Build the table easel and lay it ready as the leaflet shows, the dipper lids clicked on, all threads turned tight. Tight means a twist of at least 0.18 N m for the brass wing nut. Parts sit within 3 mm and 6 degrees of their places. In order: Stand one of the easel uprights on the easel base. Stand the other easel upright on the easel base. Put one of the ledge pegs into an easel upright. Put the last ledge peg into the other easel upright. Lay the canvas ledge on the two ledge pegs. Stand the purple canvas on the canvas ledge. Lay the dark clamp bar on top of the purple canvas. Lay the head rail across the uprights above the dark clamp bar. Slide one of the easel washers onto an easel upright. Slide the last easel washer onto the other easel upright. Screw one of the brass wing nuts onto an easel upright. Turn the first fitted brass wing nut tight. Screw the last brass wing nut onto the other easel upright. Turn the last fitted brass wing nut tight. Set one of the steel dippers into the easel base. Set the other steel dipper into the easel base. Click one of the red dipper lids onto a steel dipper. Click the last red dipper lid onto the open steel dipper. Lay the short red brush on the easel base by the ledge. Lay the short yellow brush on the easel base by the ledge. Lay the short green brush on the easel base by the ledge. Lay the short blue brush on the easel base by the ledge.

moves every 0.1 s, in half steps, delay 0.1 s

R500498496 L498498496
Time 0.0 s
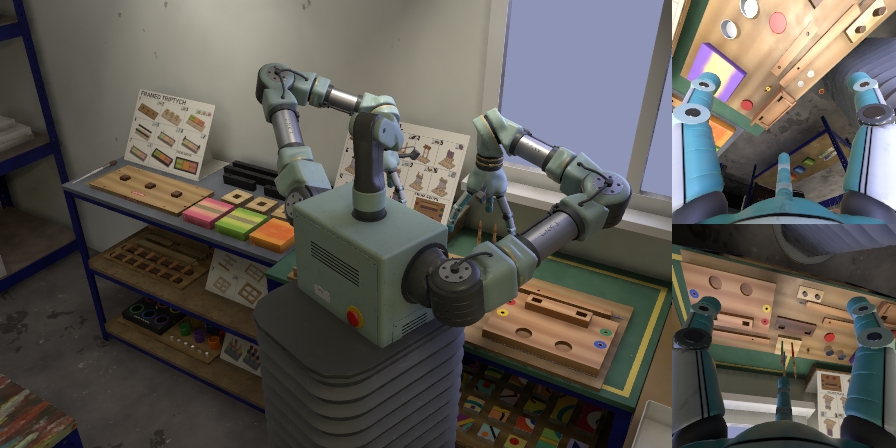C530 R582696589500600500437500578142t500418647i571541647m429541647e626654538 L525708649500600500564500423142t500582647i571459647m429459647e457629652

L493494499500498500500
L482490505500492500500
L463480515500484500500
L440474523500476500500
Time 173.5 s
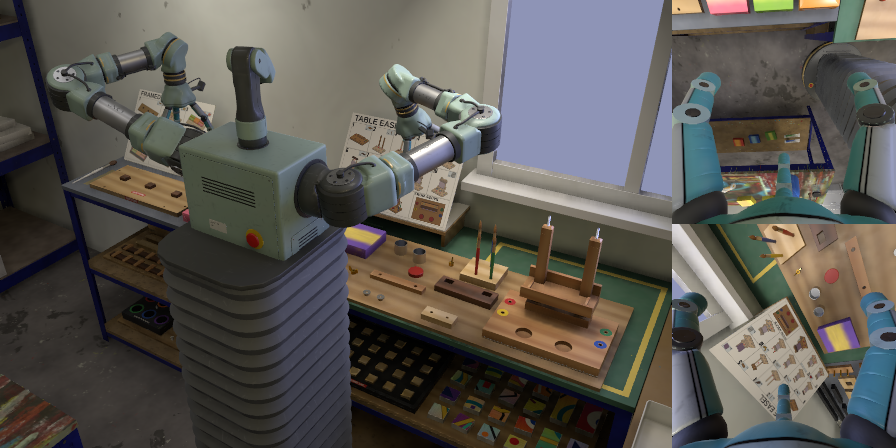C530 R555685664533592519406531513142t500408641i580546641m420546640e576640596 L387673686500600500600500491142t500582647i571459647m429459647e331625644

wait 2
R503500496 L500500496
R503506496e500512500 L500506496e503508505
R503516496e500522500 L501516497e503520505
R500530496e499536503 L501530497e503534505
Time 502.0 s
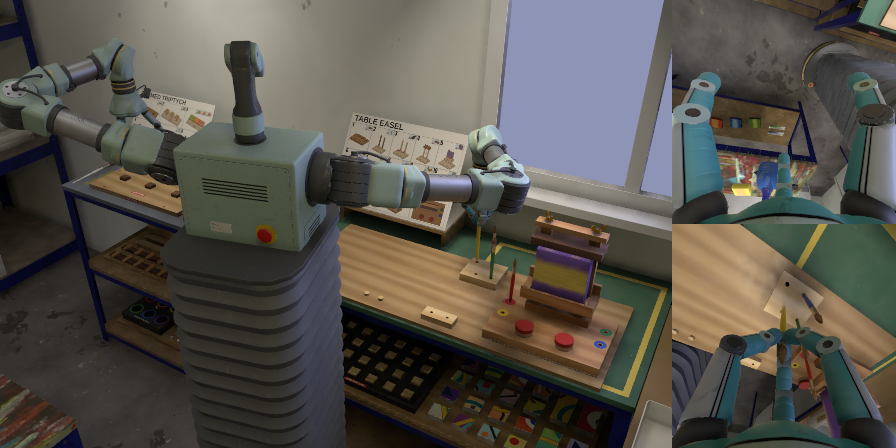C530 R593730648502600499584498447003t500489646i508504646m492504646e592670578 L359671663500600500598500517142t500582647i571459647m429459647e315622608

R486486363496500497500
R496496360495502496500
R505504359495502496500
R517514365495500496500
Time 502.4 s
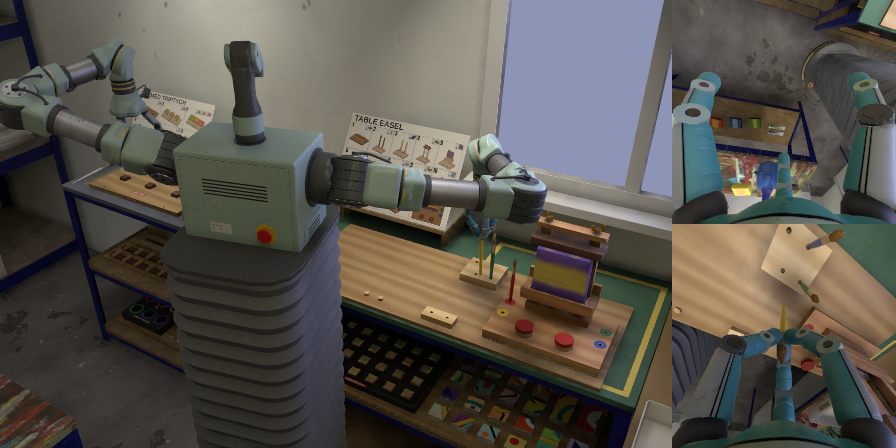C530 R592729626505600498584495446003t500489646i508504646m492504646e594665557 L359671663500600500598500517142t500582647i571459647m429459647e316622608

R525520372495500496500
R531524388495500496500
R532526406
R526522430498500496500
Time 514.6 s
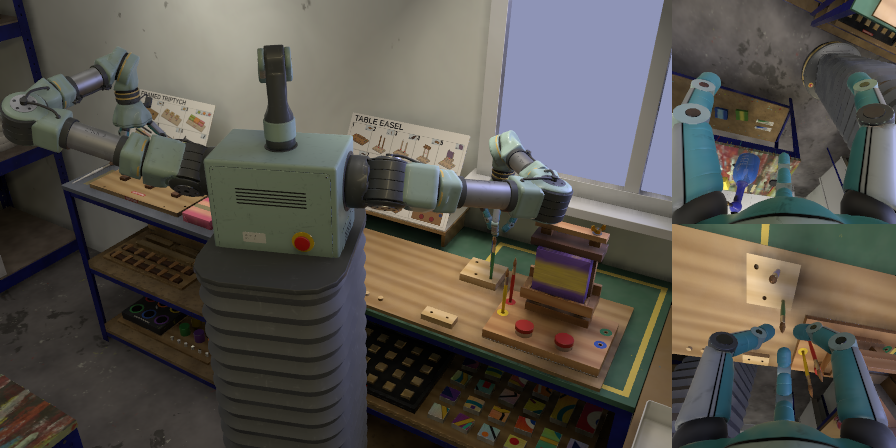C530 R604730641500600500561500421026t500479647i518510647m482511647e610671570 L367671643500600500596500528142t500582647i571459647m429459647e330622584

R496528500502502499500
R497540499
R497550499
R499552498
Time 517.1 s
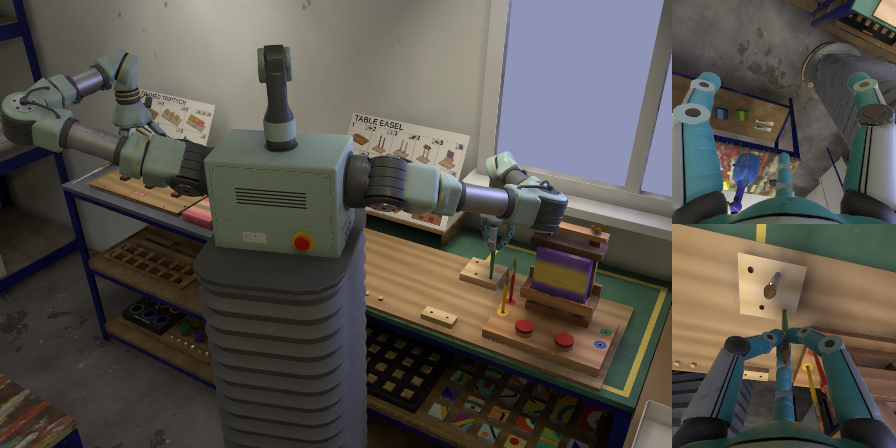C530 R603745641500600500560500420003t500492646i509505646m491504646e609677571 L367671643500600500596500528142t500582647i571459647m429459647e330622584

R501466497
R500454496
R498448496
R499452498
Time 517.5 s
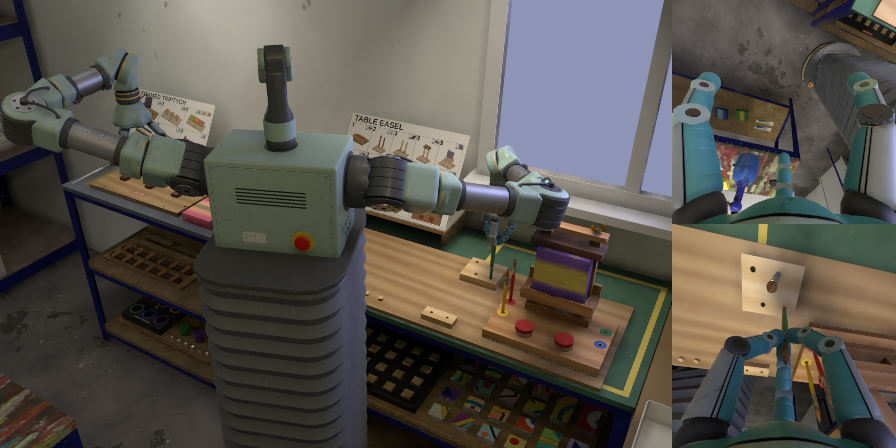C530 R603739641500600501560500420003t500492646i509505646m491504646e610674571 L367671643500600500596500528142t500582647i571459647m429459647e330622584

R499462498
R501476497
hold
hold
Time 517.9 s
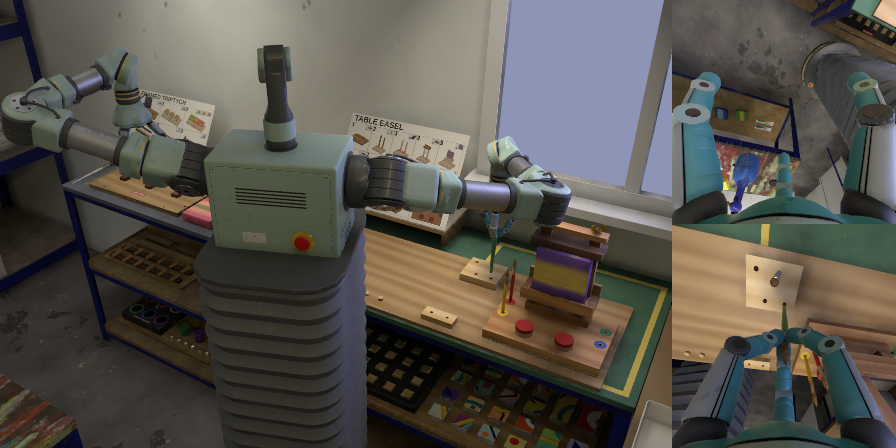C530 R603734641500600501560500420003t500492646i509505646m491504646e610672570 L367671643500600500596500528142t500582647i571459647m429459647e330622584

hold
hold
R512494498500502500500
R528488497501504502500
R552478491501508502500
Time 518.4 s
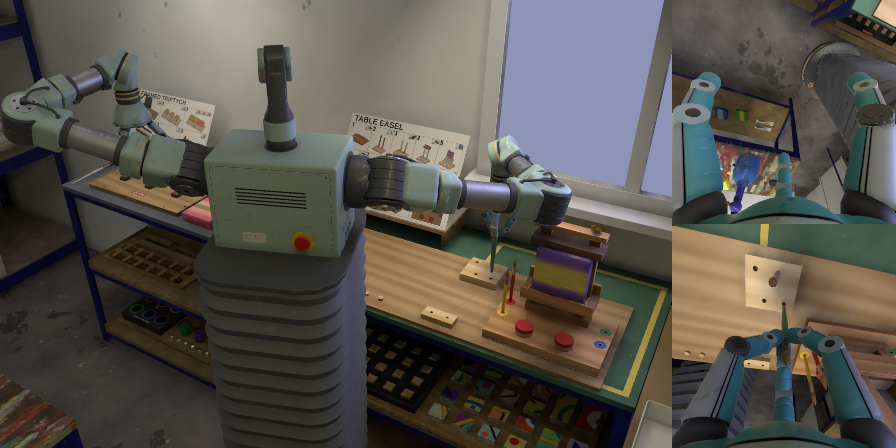C530 R605734641500600500559500420003t500492646i509505646m491504646e610672570 L367671643500600500596500528142t500582647i571459647m429459647e330622584

R574470486504512503500
R599458477504516503500
R618448467505520504500
R627438458505520504500
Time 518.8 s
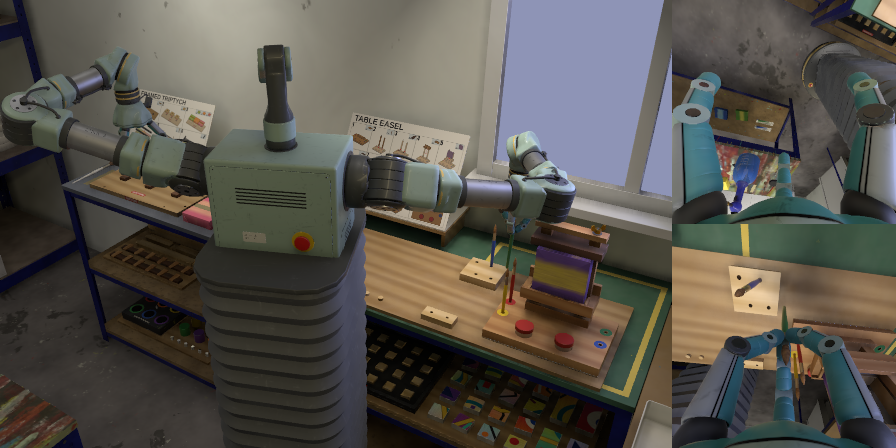C530 R619728638498600502553503415003t500492646i509505646m491504646e612668567 L367671643500600500596500528142t500582647i571459647m429459647e330622584

R629430448506522503500
R626426438506522503500
R619424430505522504500
R614424420505522504500
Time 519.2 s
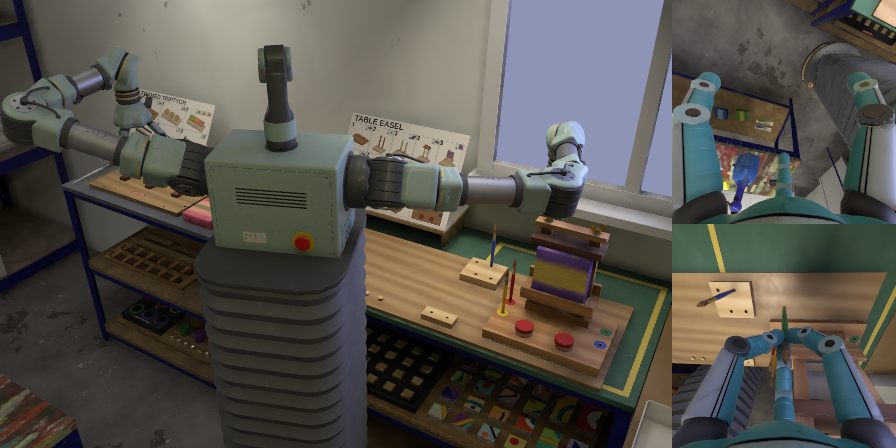C530 R640717629496600506542507409003t500492646i509505646m491504646e613661561 L368671643500600500596500528142t500582647i571459647m429459647e330622584

R609428411504522503500
R604434402505522504500m514494492
R598442394505524504500
R590456384505524504500
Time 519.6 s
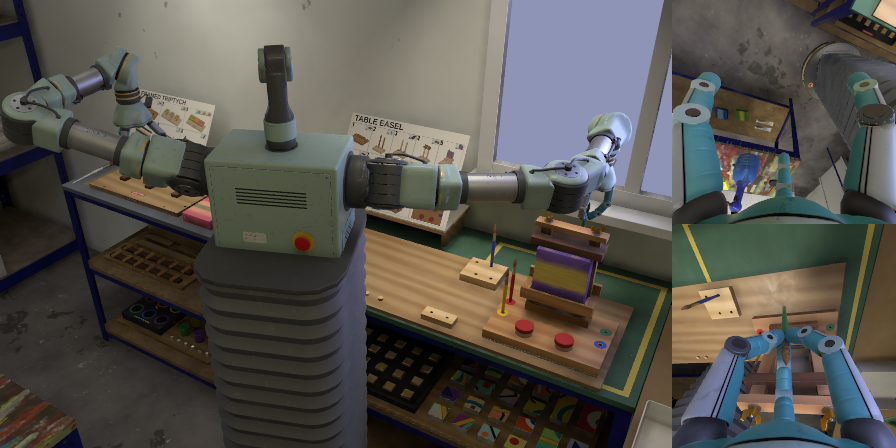C530 R657706614494599509530511405003t500492646i509505646m492505646e613656557 L368671643500600500596500528142t500582647i571459647m429459647e330622584

R580474377505526504500
R563500372505526504500
R547526371506526503500
R529554379505526504500
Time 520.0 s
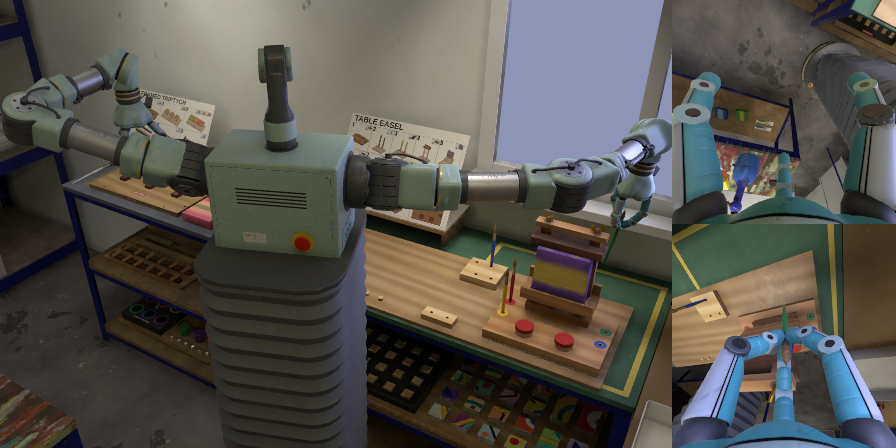C530 R669705594493599513515514402003t500492646i510505646m492505647e613653550 L368671643500600500596500528142t500582647i571459647m429459647e330622584

R512574390505524504500
R495594405505522504500
R481608417506522503500
R473608433506518503500
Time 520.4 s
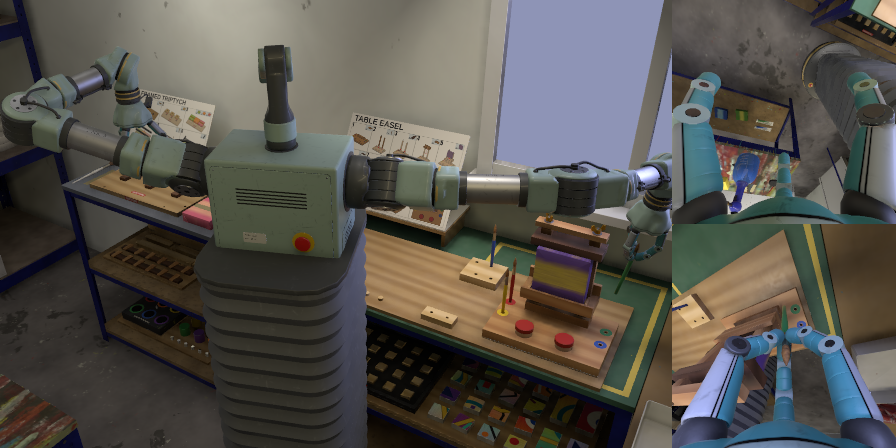C530 R670719577492598516503517401003t500492646i510505646m492505647e611650539 L368671643500600500596500528142t500582647i571459647m429459647e330622584

R471598445504516503500
R475576461504512503500
R480556475
R487532484
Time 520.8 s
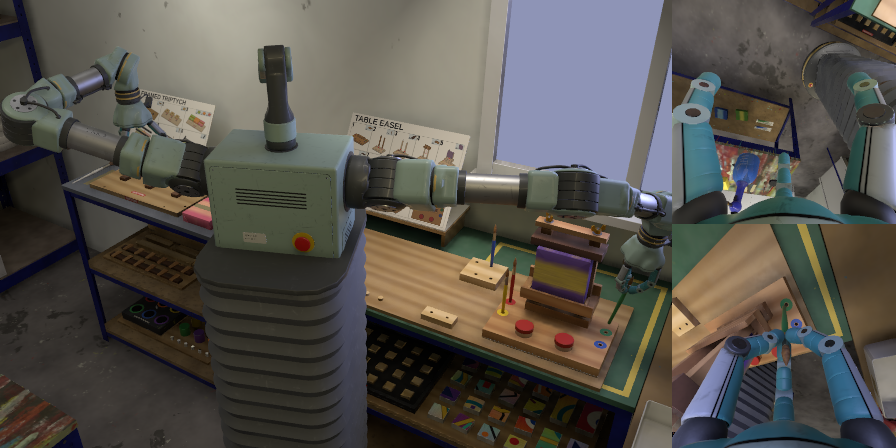C530 R666734570492598519495519402003t500492646i510505646m492505647e610649535 L368671643500600500596500528142t500582647i571459647m429459647e330622584

hold
hold
hold
hold
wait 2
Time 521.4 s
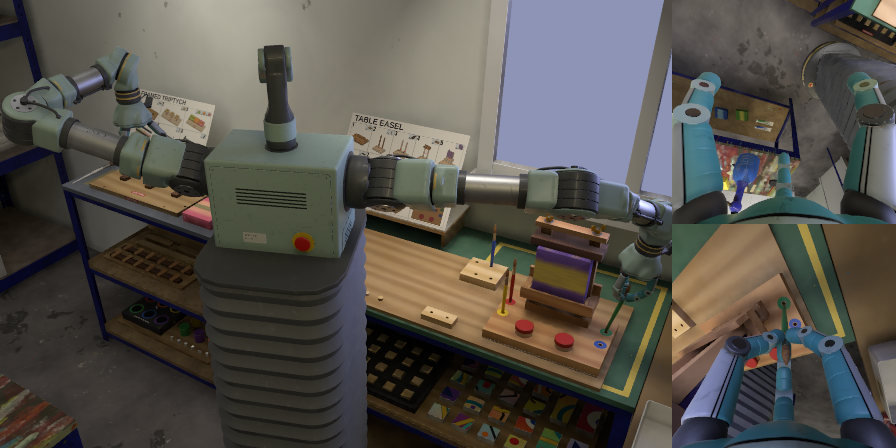C530 R665736569492598519494519402003t500492646i510505646m492505647e610649534 L368671643500600500596500528142t500582647i571459647m429459647e330622584

hold
hold
R496496500
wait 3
R500498500
hold
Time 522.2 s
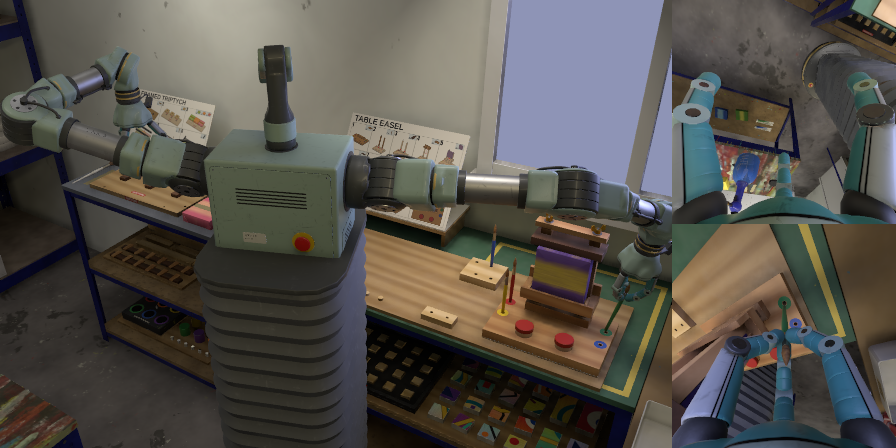C530 R665736570492598519494519402003t500492646i510505646m492505647e610649534 L368671643500600500596500528142t500582647i571459647m429459647e330622584

R501498502
R501496502
hold
R500496500
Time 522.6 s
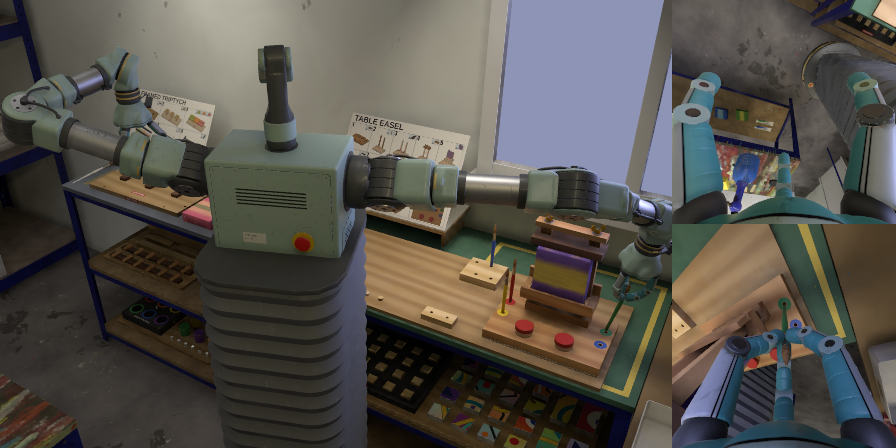C530 R665736570492598519494519402003t500492646i510505646m492505647e610649535 L368671643500600500596500528142t500582647i571459647m429459647e330622584

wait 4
R499496498t501509495i485493491m513493492
R502496499
hold
R502498499
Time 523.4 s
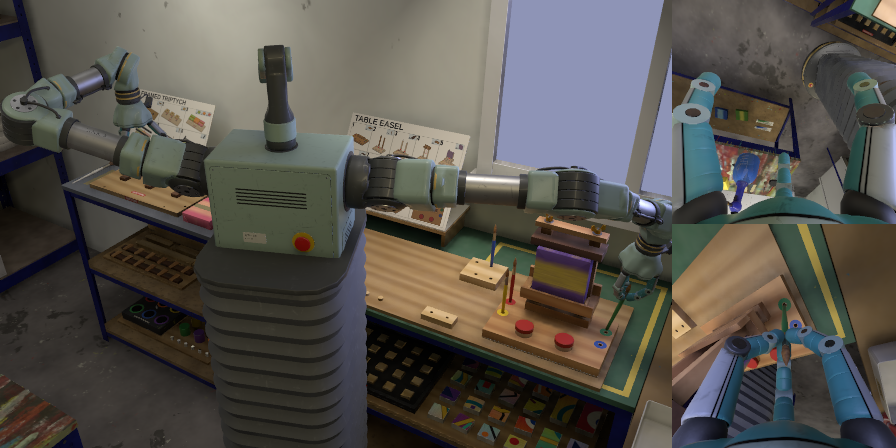C530 R666736570492598519494519402003t500492646i509505646m491505647e611650535 L368671643500600500596500528142t500582647i571459647m429459647e330622584

hold
hold
hold
hold
R497498499
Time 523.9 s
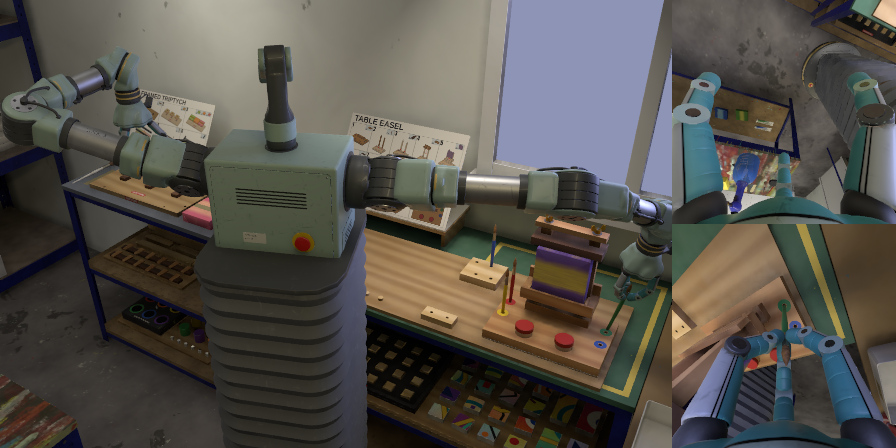C530 R666736570492598519494519402003t500492646i509505646m491505647e611650536 L368671643500600500596500528142t500582647i571459647m429459647e330622584

R497502499
R497506499
R497508499
R497506499
R497506499
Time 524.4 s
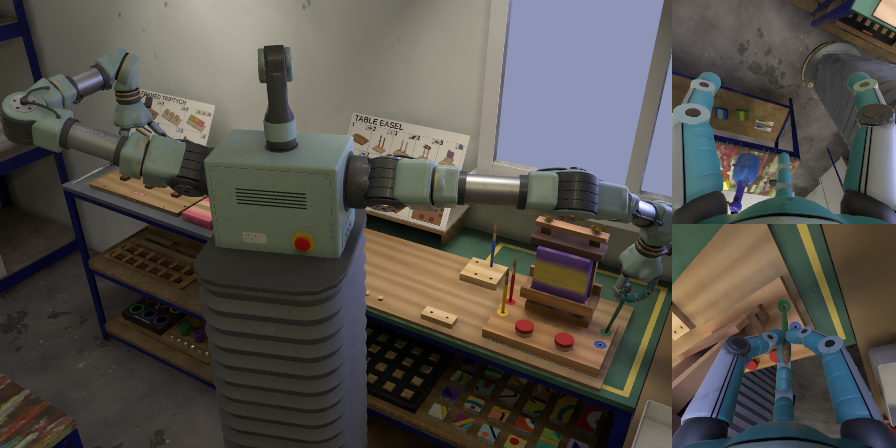C530 R666738570492598519494519402003t500492646i509505646m491505647e611651536 L368671643500600500596500528142t500582647i571459647m429459647e330622584

R497506499
R497508499
R496508500
R496508502
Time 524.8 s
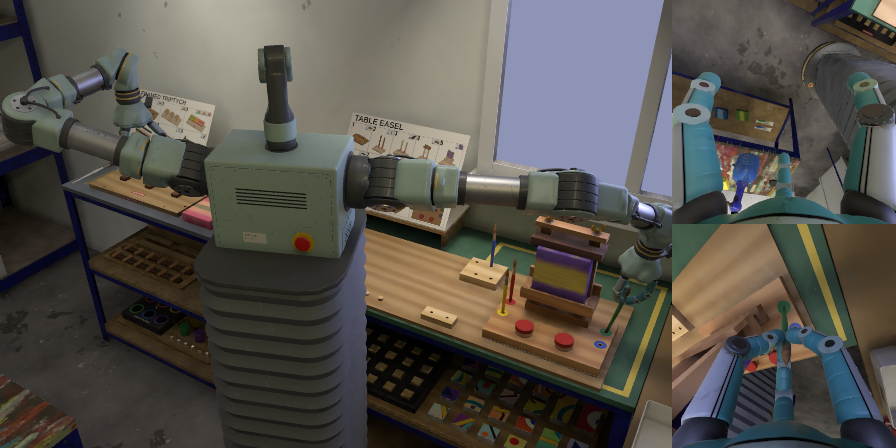C530 R666739570492598519494519402003t500492646i509505646m491505647e611651537 L368671643500600500596500528142t500582647i571459647m429459647e330622584

R496506502
hold
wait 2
R496498502
R494498506
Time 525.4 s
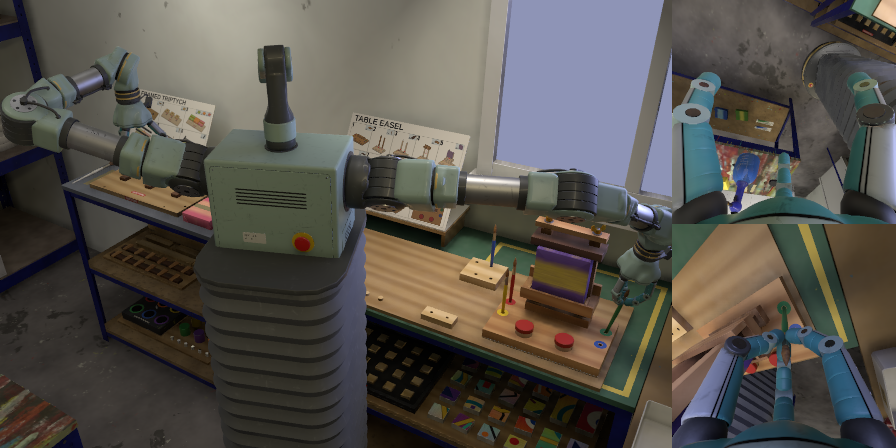C530 R666740571492598519494519402003t500492646i509505646m491505647e611652537 L368671643500600500596500528142t500582647i571459647m429459647e330622584

R492498511
R490498515
R487498518
R485498519
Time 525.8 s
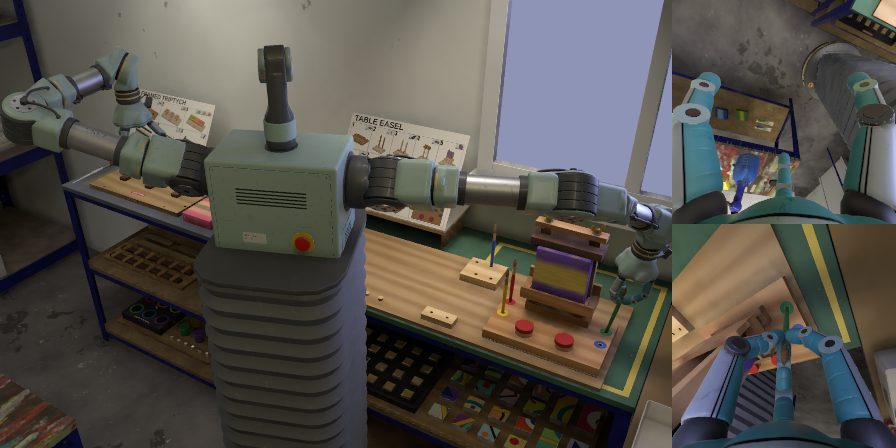C530 R665740573492598519494519402003t500492646i509505646m491505647e611652537 L368671643500600500596500528142t500582647i571459647m429459647e330622584

R487500518
R490504515
R491510509
R494514506
